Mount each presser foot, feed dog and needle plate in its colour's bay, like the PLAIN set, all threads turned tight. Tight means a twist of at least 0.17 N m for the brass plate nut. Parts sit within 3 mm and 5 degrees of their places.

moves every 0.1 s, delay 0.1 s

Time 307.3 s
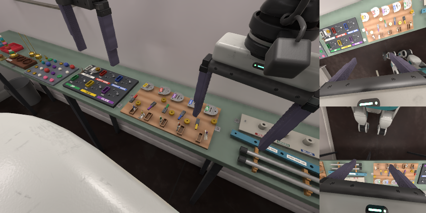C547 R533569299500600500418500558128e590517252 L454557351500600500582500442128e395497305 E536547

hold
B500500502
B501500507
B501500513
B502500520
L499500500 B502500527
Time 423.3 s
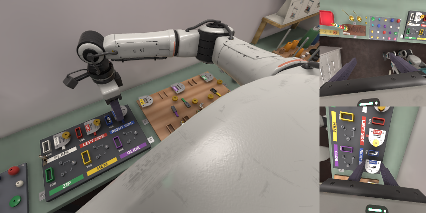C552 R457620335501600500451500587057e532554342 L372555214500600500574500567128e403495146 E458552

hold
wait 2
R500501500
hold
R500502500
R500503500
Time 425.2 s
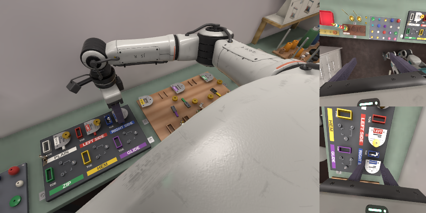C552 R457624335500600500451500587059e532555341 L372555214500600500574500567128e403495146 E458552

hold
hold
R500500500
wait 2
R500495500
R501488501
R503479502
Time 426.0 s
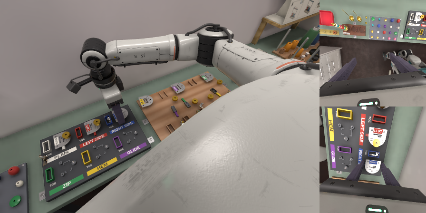C552 R457624335501600500451500587064e532555341 L372555214500600500574500567128e403495146 E458552

R509474503500499500469
R521480508500498500500
R535490514500497500500
R546498518500496500500
R552500520499495500500
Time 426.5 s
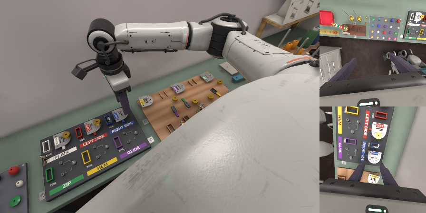C552 R467614339500600501448499586045e542551344 L372555214500600500574500567128e403495146 E458552

R554503521499495499500
R554506522500495499500
R554509522500495500500
R553510521500495500500
R548510519500495499500
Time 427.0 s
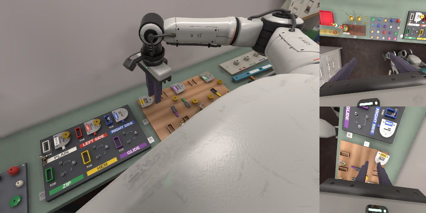C552 R495616351499600500441499580033e570547340 L372555214500600500574500567128e403495146 E458552

R540509516500496499500
R527507511
R514504505
R505502502
hold
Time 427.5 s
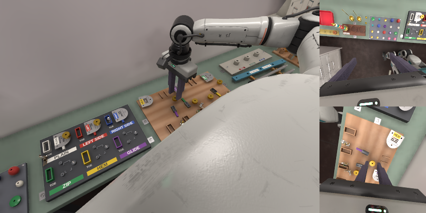C552 R514620358500600500436500577033e585544334 L372555214500600500574500567128e403495146 E458552

hold
hold
hold
R499502500
R500507500
R500511499
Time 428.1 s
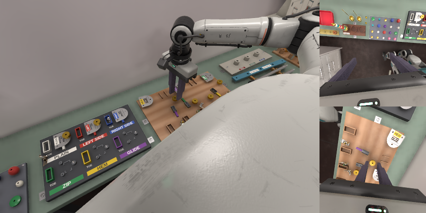C552 R514621358500600500436500577033e585544334 L372555214500600500574500567128e403495146 E458552

R500512499
R500511500
R500508501
R500504500
hold
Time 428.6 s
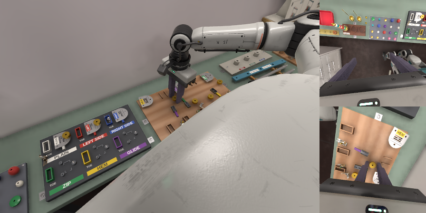C552 R514627358500600500436500577033e584546334 L372555214500600500574500567128e403495146 E458552

hold
R500500500500499500495
hold
hold
R500500500500501500495
hold
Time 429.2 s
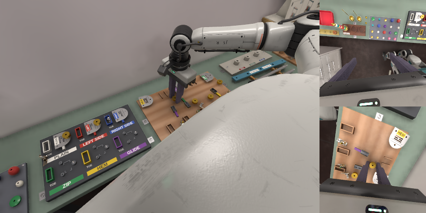C552 R514627358500600500436500577028e584546334 L372555214500600500574500567128e403495146 E458552

R500500500500500500495
hold
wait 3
R500496500
R500489500499499500500
R496477499500495500500
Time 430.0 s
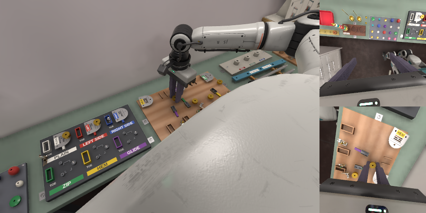C552 R514625358500600500436500577024e584545334 L372555214500600500574500567128e403495146 E458552

R491469497500488500500
R481473493500475500500
R472483489500463500500e478500511
R465492487500454500500e471502513
R462497486500450500500
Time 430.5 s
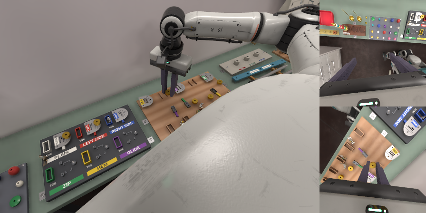C552 R504613354500600500409500541024e579544337 L371555214500600500574500567128e403495146 E458552

R462500486500449500500
R462500486500449500500
R462500485500449500500
R462500485500448501500
R462500486500448501500
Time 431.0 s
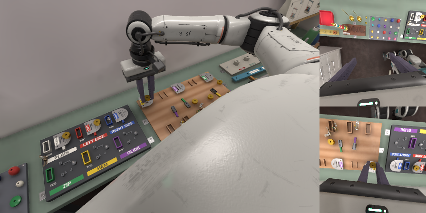C552 R483614346500600500414500449024e560548343 L372555214500600500574500567128e403495146 E458552

R462500486500449501500
R465501487501453500500
R470502489501460501500
R479509492500472501500
R489516496500485500500
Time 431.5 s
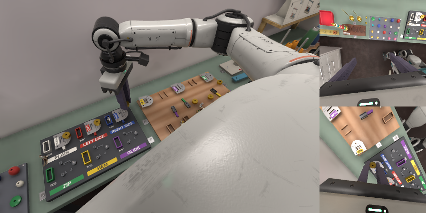C552 R465614339500600500482500402024e542549344 L372555214500600500574500567128e403495146 E458552

R496516498500494500500
R499510500
R500505500
R501502500500500500500
hold
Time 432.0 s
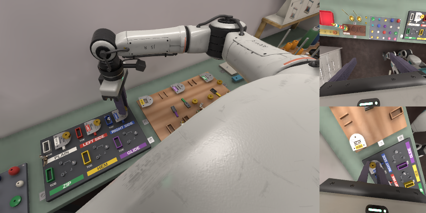C552 R463620339500600500491500400024e539551343 L372555214500600500574500567128e403495146 E458552

hold
R500500500500501501500
R500501500500502501500
R500502500
R500503500
R500503500
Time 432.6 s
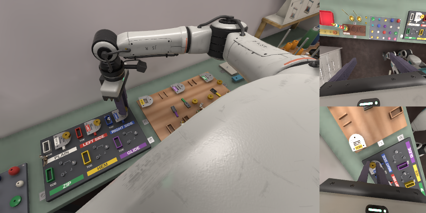C552 R463621339499600500489500401024e539552343 L372555214500600500574500567128e403495146 E458552

R500503500
R500502500
R500501500
hold
hold
R500501500500525500500
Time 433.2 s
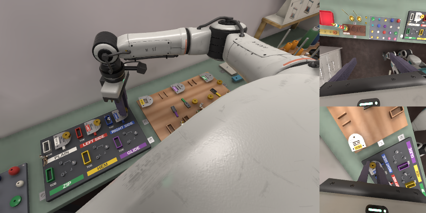C552 R463622339499600500489500401024e539552343 L372555214500600500574500567128e403495146 E458552

R500501500500550500500
R500501500500559500500
R500501500500560500500
R500501500500560500500
R500501500500560500500
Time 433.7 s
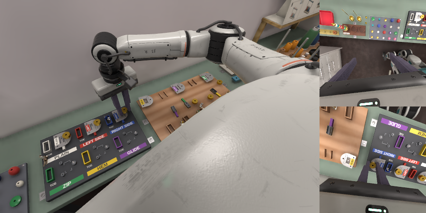C552 R463622339499600501414500449024e539554342 L372555214500600500574500567128e403495146 E458552

R500501500500560500500
R500501500500560499500
R500501500500560499500
R500501500500560500500
R500501500500560500500
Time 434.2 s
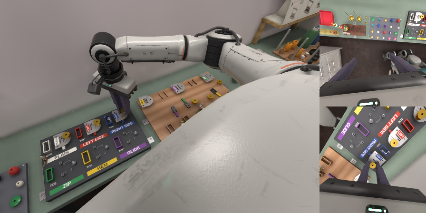C552 R463622339501600501417500555024e538558341 L372555214500600500574500567128e403495146 E458552

R499501500500560500500
R499501500500560500500
R499501500500560500500
R500501500500560500500
R500501500500560500500
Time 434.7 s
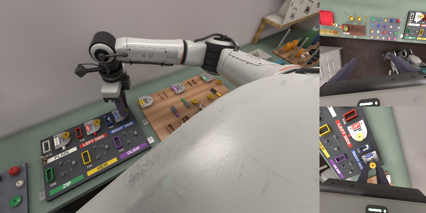C552 R463622339501600500514500599024e537562340 L371555214500600500574500567128e403495146 E458552

R499501500500560500500
R499501500500560500500
R500501500500560500500
R500501500500560500500
R500501500500560500500
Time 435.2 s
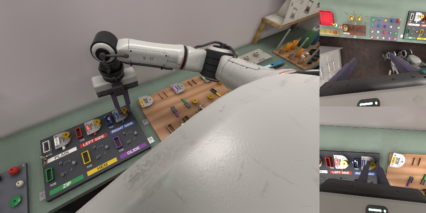C552 R463622339500600499595500530024e537566338 L371555214500600500574500567128e403495146 E458552

R500501500500560500500
R500501500500560500500e500507497
R500501500500560500500e502500500
R500501500500560500500
R500501500500555500500
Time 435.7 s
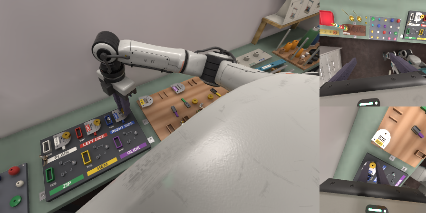C552 R463622339499600499569500427024e538570337 L372555214500600500574500567128e403495146 E458552

R500501500500535500500
hold
R500501500500502500500
hold
R500501500500500500510
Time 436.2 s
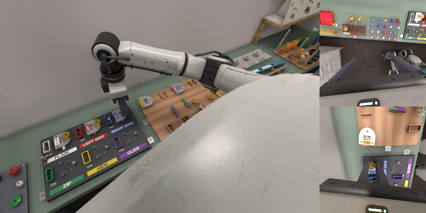C552 R463622339499600500532500405024e537572335 L372555214500600500574500567128e403495146 E458552

R500501500500500500506
hold
R500501500500499500500
hold
hold
R500500500500496500500
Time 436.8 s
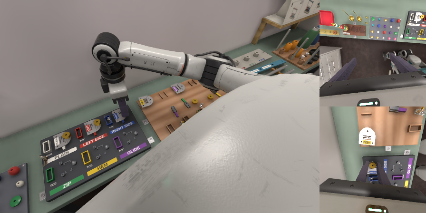C552 R463623338499600500533500405030e537572335 L372555214500600500574500567128e403495146 E458552

R500500501500475500500
R500500501500453500500
R499499500500443500500
R499499499500440500500
R500500500500440500500
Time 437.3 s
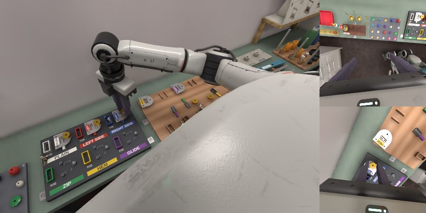C552 R463623338499600499586500448030e538569337 L372555214500600500574500567128e403495146 E458552

R501500500499440500500
R500500500499440501500
R499500500500440501500
R500500500500440500500
R500499500500440500500
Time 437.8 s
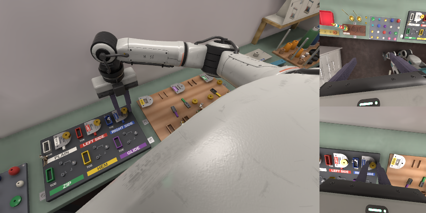C552 R463623338501600498583500555030e538563339 L372555214500600500574500567128e403495146 E458552

R500500500500441500500
R501500500500441500500
R501500500500440500500
R500499500499440500500
R500500500499440500500
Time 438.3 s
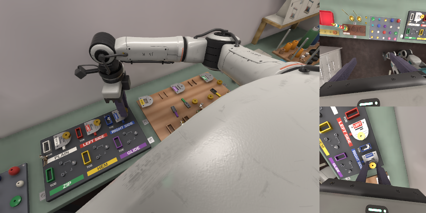C552 R463622339502600500487500599030e537559341 L372555214500600500574500567128e403495146 E458552

R500500501500440500500
R500500500500440500500
R500500500500441500500
R499500500499441500500
R500500500499440500500
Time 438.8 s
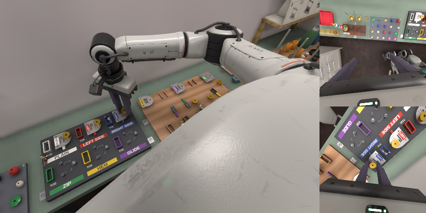C552 R463622339501600501405500531030e538555342 L372555214500600500574500567128e403495146 E458552

R500500500500440500500
R500500500500440500500
R500500500500440500500
R500500500500440500500
R499500500500440500500
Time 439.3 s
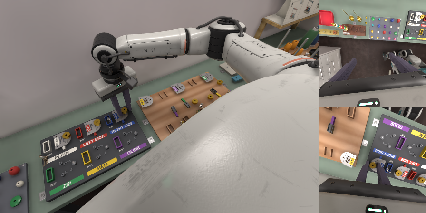C552 R463623339499600501431500428030e539552343 L372555214500600500574500567128e403495146 E458552

R499500500500445500495
R500500500500465500500
hold
hold
R500500500500500500495
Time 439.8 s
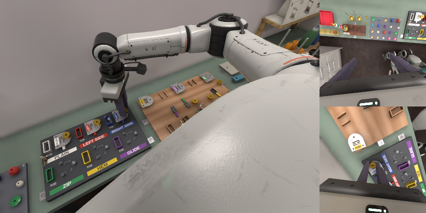C552 R463622339499600500488500401025e539550343 L372555214500600500574500567128e403495146 E458552

hold
R500500500500504500500
R500500500500525500500
R500500500500548500495
R500500500500558500500
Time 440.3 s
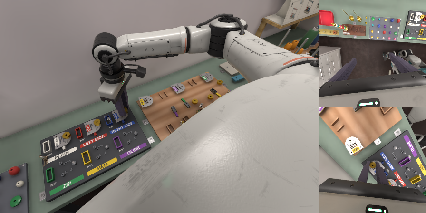C552 R463622339499600501464500407024e539551343 L372555214500600500574500567128e403495146 E458552

R500500500500559500500
R500500500500560500500
R500500500500560500500
R500500500500560500500
R500500500500560500500
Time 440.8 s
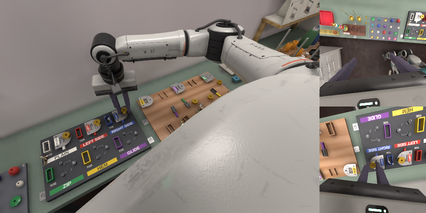C552 R463623339500600501400500492024e538554343 L372555214500600500574500567128e403495146 E458552

R500500500500560500500
R500500500500560500500
R500500500500560500500
R500500500500560500500
R500500500500560500500
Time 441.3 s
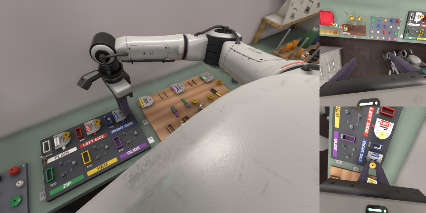C552 R463623339501600500450501586024e538557342 L372555214500600500574500567128e403495146 E458552

R500500500500560500500
R499500500500560500500
R499500500500560500500
R499500500500560500500
R499500500500560500500
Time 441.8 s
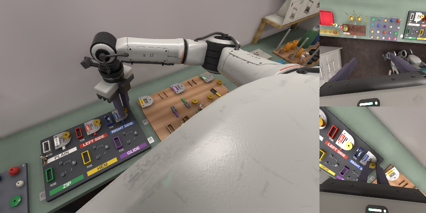C552 R463623338501600499556501583024e538561340 L372555214500600500574500567128e403495146 E458552

R499500500500560500500
R499500500500560500500
R499500500500560500500
R499500500500560500500
R499500500500559500500
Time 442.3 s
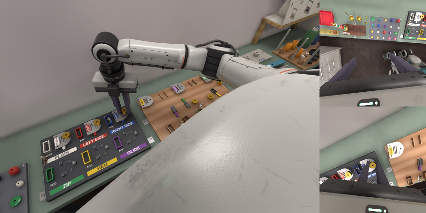C552 R463623338499600499599501485024e538565339 L372555214500600500574500567128e403495146 E458552

R499500500500559500500
R500500501500560500500
R500500501500556500500
R500500500500535500500
R500500500500513500500
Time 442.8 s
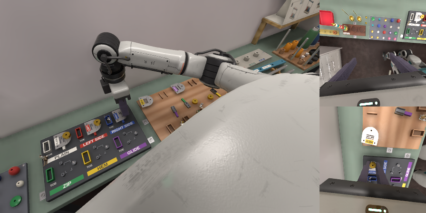C552 R463623339498600500536500407024e538571336 L372555214500600500574500567128e403495146 E458552

hold
hold
R500500500500500500510
R500500500500500500506
hold
hold
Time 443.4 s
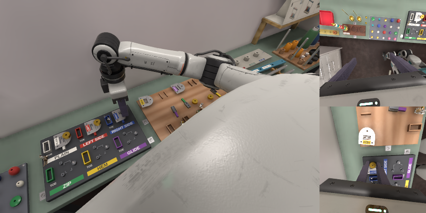C552 R463623338498600500532500405034e538571336 L372555214500600500574500567128e403495146 E458552

R500500500500496500500
R500500500500475500500
R500500500500452500500
R500500500500442500500
R500500500500441500500
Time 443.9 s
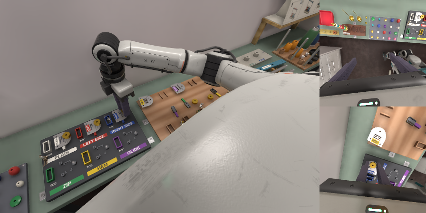C552 R463623338499600499572500430030e538569337 L372555214500600500574500567128e403495146 E458552

R500500500500440500500
R501500500500440500500
R500500500500440500500
R500500500500440500500
R500500500500440500500
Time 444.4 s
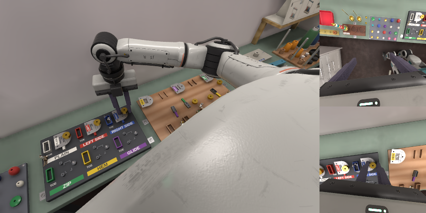C552 R463623338500600499594500534030e538564339 L372555214500600500574500567128e403495146 E458552

R500499500500441500500
R501500500499441500500
R500500500499440500500
R500500500500440500500
R500499500500440500500
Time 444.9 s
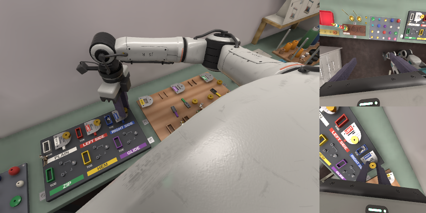C552 R463623338502600499510501600030e537559341 L372555214500600500574500567128e403495146 E458552

R501500500500440500500
R500500501500440500500
R500500500499440500500
R499500500499441500500
R499500500500441500500
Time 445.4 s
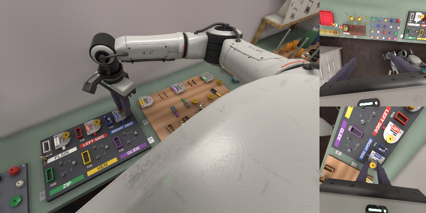C552 R463623339501600501415501552030e538556342 L372555214500600500574500567128e403495146 E458552

R500500500500440500500
R500500501500440500500
R500500500500440500500
R500500500500440500500
R500500500500440500500
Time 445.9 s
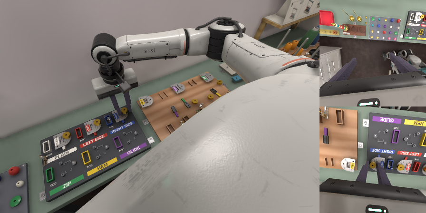C552 R463623339500600502416500446030e538552343 L372555214500600500574500567128e403495146 E458552

R500500500500440500500
R500500499500445500495
R499500500500465500500
R500500500
R500500500
